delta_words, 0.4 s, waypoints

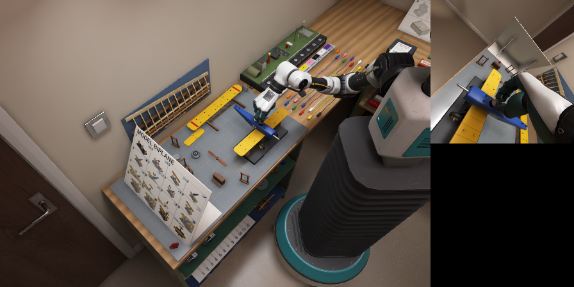R 163 1047 846, -16 99 -1, -69 -12 -71, 3, tips 15 36 124, 24 54 125, 5 55 125, -10 43 56, -22 42 51. Base. Camera 2071, -3 82 57, 100 4 0

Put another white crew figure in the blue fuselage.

R right 2 down 7 tipleft 1 close 3t500507498i500498499m500493496r499500500l500500500 B500500500
